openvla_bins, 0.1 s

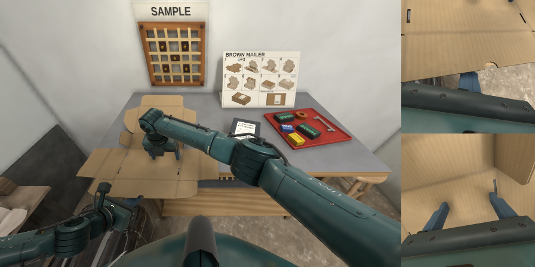R -139 92 623, 1 62 79, 100 2 -3, 85. L -224 231 546, 28 2 96, 93 25 -27, 0. Base. Head 0 42. Camera 1351, 0 -74 -67

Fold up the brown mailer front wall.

128 128 128 128 128 128 199 128 126 126 128 128 128 0 128 128 128 128 128
